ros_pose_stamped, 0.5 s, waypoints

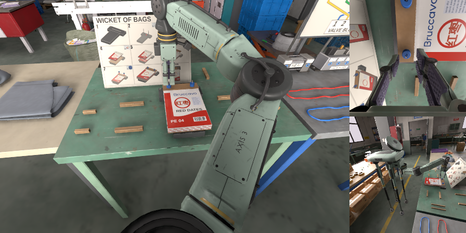R 801 -46 101, 0 0 -100, -100 0 0, 34. Base. Camera 237 -9 449, 70 -8 -71, -11 -99 0
pose: {position: {x: 0.8014, y: -0.0462, z: 0.1007}, orientation: {x: -0.708, y: 0.707, z: 0.000, w: 0.001}}
gripper: {position: 0.0343}
base: {forward: 0.0000, left: 0.0000, turn_left: 0.000}

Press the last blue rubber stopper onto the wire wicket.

pose: {position: {x: 0.7297, y: -0.0463, z: 0.1653}, orientation: {x: -0.707, y: 0.707, z: 0.000, w: 0.001}}
gripper: {position: 0.0805}
